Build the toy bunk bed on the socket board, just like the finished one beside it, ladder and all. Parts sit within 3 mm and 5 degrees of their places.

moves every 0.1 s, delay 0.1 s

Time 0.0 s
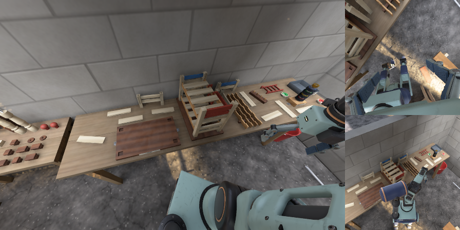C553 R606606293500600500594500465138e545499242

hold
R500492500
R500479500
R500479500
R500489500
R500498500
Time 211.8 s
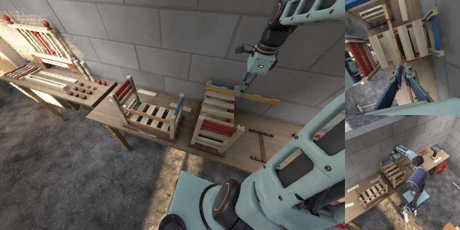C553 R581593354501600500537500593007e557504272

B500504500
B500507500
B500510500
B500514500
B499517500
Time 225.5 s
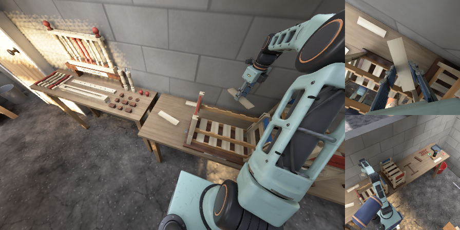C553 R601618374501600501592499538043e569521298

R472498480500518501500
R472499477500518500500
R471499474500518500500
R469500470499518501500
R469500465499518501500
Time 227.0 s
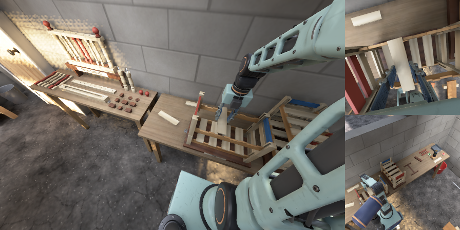C553 R565620336501600500595499470043e546501265

R499511499500503500500
R499513499500502500500
R500511500
R500506500
R500502500
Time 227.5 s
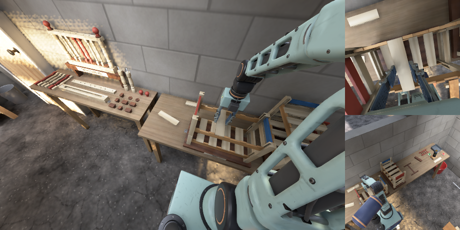C553 R565625335501600500594499467043e547502268

hold
hold
hold
R500500500500500500510
hold
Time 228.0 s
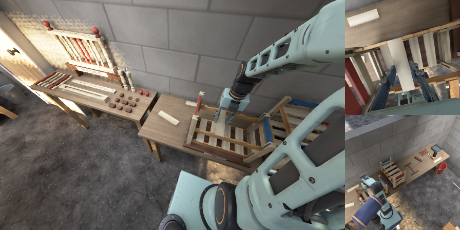C553 R565626335501600500594499467043e547502268

hold
hold
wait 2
R499489500500500500507
R498476501500499500500
R492467505500496500500
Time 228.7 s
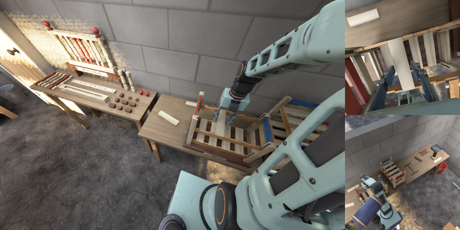C553 R565624335501600500594499467054e547501267

R485463509500493500500
R478458512500489500500
R473458514500487500500
R469468517500485501500
R466480520499483501500
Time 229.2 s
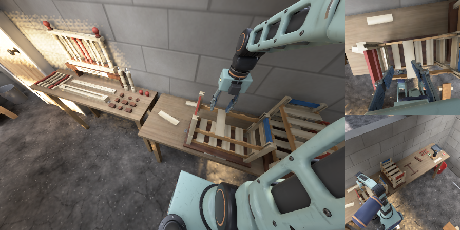C553 R556603341501600501598499482060e544500260

R463489522499481500500
R462494522500481500500
R461497522501481501500
R461498522500481501500
R462499522500481500500
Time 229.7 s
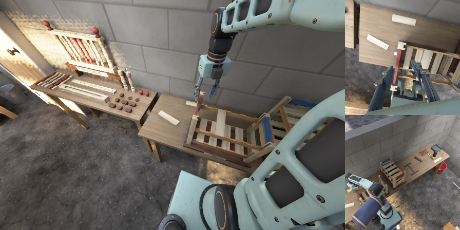C553 R534596353500600501598500520060e542502271

R462501522501481500500
R464506520501482501500
R469514518500485501500
R476530515500488500500
R479544512501490500500
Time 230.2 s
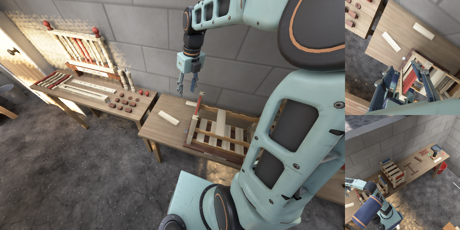C553 R517599363500600500588500548060e539506282

R481551511501490501500
R481551511501490501500
R482552511501491500500
R482551510500491500500
R482550511500491500500
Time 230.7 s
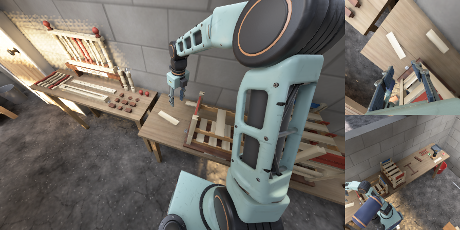C553 R506625370500600500577500564060e536515297

R482551511501491500500
R481551511501491501500
R482550511501491501500
R484545510501492500500
R487537508501493500500
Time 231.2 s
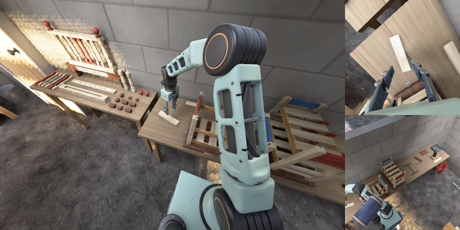C553 R496653375500600499565501576060e530531313

R492521504
hold
R500499500
hold
R500502500
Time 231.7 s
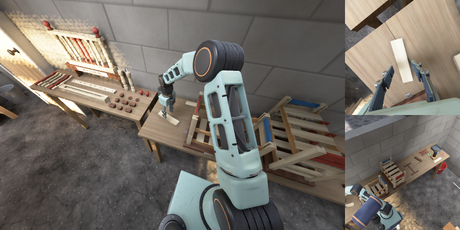C553 R493663378500600500560500580060e527538318

R500513500
R500525501
R500527501
R500520501
R500510500
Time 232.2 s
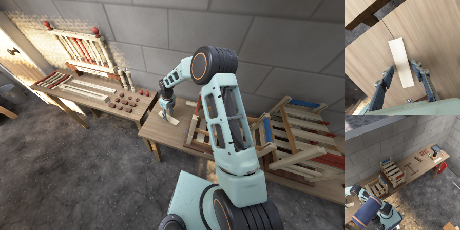C553 R493671378500600500560500580060e526543321

hold
hold
R500500500500499500460
R500500500500499500460
R500500500500500500460
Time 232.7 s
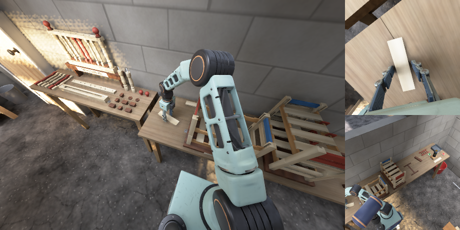C553 R493674378500600500560500580058e525544322

R500500500500501500460
R500500500500500500460
R500500500500500500490
R500500500500500500490
R500500500500500500490
hold
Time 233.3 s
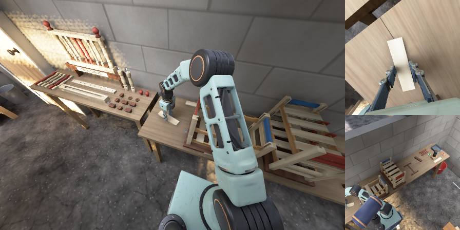C553 R493674378500600500560500580043e525544322

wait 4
R500493500
R500484500
R502472499500501500500
R504463497500502500500
R507454495499505500500
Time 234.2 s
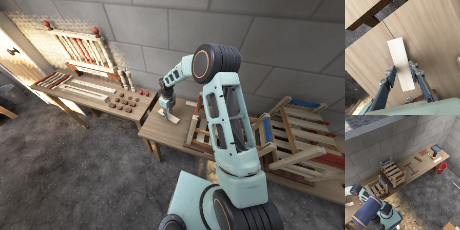C553 R493665378500600501561500580043e526540320

R511449493499507500500
R512447492499508500500
R512447491499508500500
R513447492500509499500
R513447491499508499500
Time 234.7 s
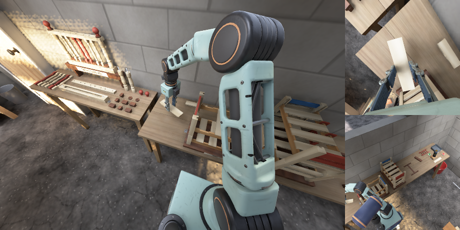C553 R499637374499600501571500571043e532524307

R512448492499508500500
R512448493499508500500
R513447492500508500500
R513448491500508500500
R513451491499509500500
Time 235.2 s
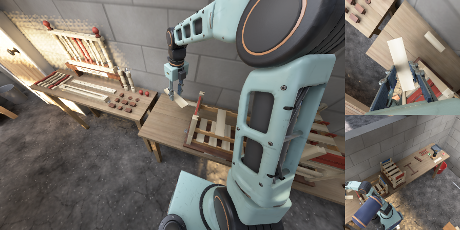C553 R506606369500600501582500558043e536510290

R514455492499509500500
R518471489499512500500
R523485485500515500500
R526494483500517500500
R528495482500518499500
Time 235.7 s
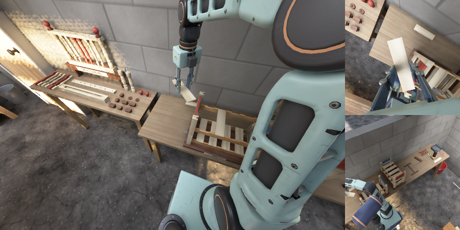C553 R516592363499600501592500539043e538506280

R529496482499518499500
R529498481499519500500
R529499482499519500500
R528500482500518500500
R527502482500518500500
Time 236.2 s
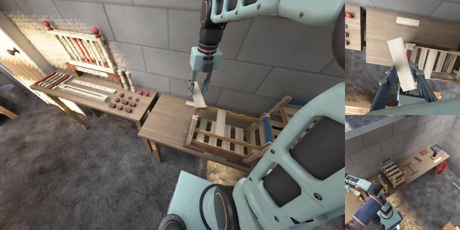C553 R531591353500600501600500505043e541502268

R526504483500517499500
R522506487499514499500
R518507489499511500500
R513507492500508500500
R509507494500507500500
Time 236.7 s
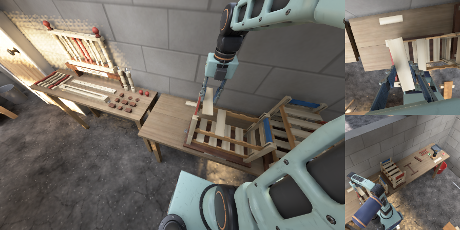C553 R543594345500600500598500478043e542500260

R507509496500505499500
R506513497500503499500
R504514497500503500500
R503514497
R502515499500501500500
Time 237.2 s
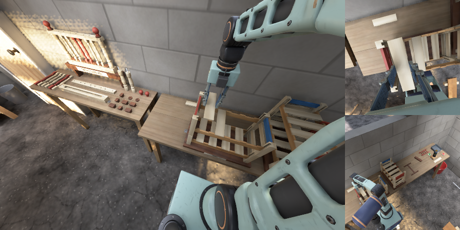C553 R546600343500600500596500470043e542500260

R501515500
R500516500
R500516500
R500520499
R500523500
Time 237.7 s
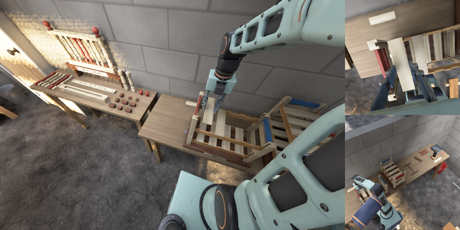C553 R547609342500600500595500470043e543500263

R500526500
R500525501
R500516500
hold
hold
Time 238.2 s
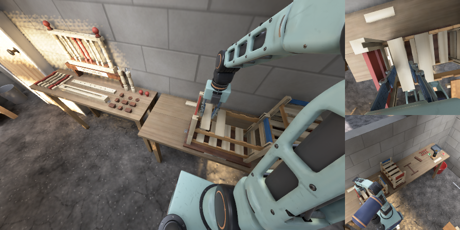C553 R547620342500600500595500470043e544502269

hold
R502505499500502500500
R503511498500504500500
R503513498
R502512499
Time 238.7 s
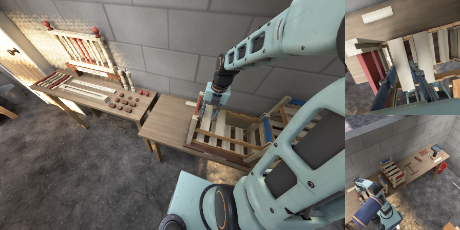C553 R548623342500600500594500467043e544502270

R501506500501500499500
R500502500
hold
hold
R500501500500500500510
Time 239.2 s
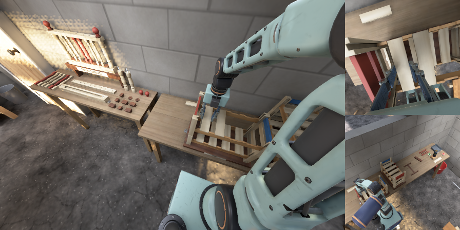C553 R548625342501600501594500467043e544502271

hold
hold
hold
hold
hold
R500489500
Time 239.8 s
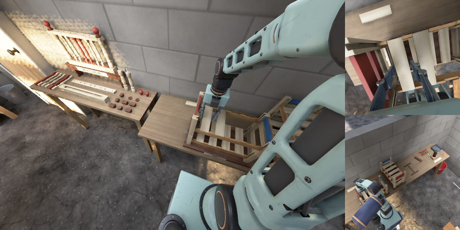C553 R548625342501600501594500467053e544502271

R500477500
R500465500
R500460502500501500500
R501458510500504500500
R503459519500508500500
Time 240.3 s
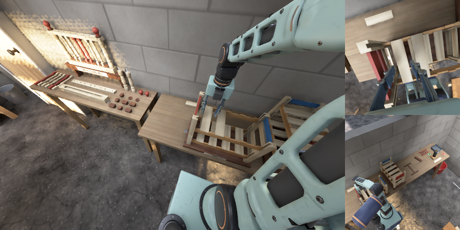C553 R548612342501600501594500466053e543501264

R505467532500512501500
R507476541500516501500
R507488544499518501500
R506497543500519500500
R504502540501519500500
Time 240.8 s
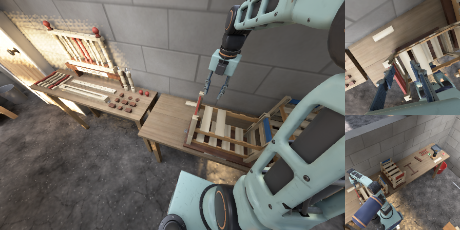C553 R551596359500600501584501445053e544503274

R503507536501518500500
R503518533501518500500
R502530533501519500500
R501537531501519501500
R501539529502518501500
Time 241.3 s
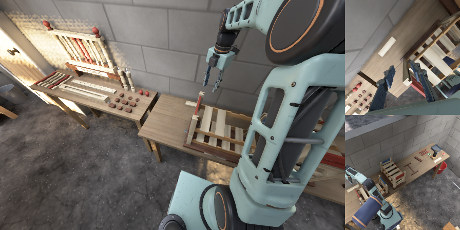C553 R552604379500600501559501419053e545512293

R501540527502518500500
R500539526502518500500
R499540525501519500500
R499540523501519500500
R498540521502518500500
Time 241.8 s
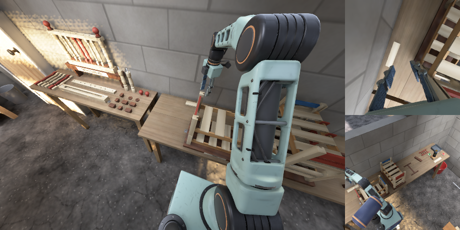C553 R553625393500600502528502404053e544525310

R498539520502518500500
R497539518502519500500
R496540517501519500500
R496539514501518500500
R496539511501518500500
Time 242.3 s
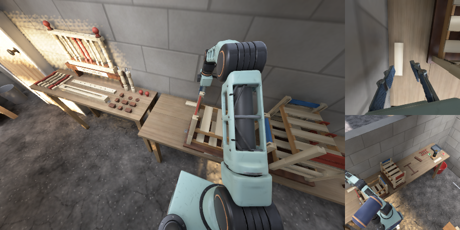C553 R552646404501600503492503400053e541541322

R495535509502516499500
R496528507502513499500
R497516504501508500500
hold
hold
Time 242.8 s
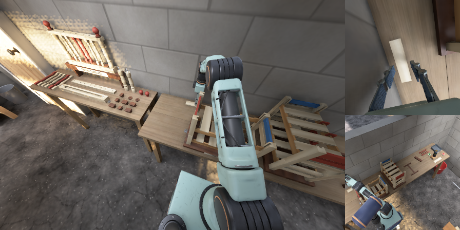C553 R549663408502600504467504406053e537552328

hold
R501514502
R503527504
R503529504
R501520502501500500500
